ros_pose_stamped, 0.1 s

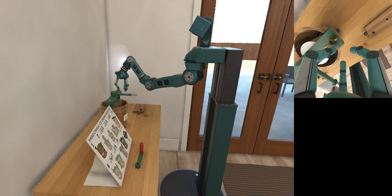R 588 -288 286, 0 0 -100, -95 -32 0, 44, tips 0 -30 152, 26 15 153, -26 15 152. Base. Camera 294 1113 710, 6 -94 -33, -100 -7 1
pose: {position: {x: 0.5882, y: -0.2880, z: 0.2859}, orientation: {x: 0.812, y: -0.584, z: 0.001, w: 0.001}}
gripper: {position: 0.0441}
thumb: {thumb_x: 0.0000, thumb_y: -0.0303, thumb_z: 0.1524}
index: {index_x: 0.0264, index_y: 0.0153, index_z: 0.1527}
middle: {middle_x: -0.0262, middle_y: 0.0151, middle_z: 0.1522}
base: {forward: 0.0000, left: 0.0000, turn_left: 0.000}

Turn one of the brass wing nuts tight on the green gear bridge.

pose: {position: {x: 0.6013, y: -0.2798, z: 0.2858}, orientation: {x: 0.812, y: -0.584, z: -0.003, w: 0.003}}
thumb: {thumb_x: 0.0000, thumb_y: -0.0304, thumb_z: 0.1524}
index: {index_x: 0.0264, index_y: 0.0156, index_z: 0.1526}
middle: {middle_x: -0.0264, middle_y: 0.0150, middle_z: 0.1522}
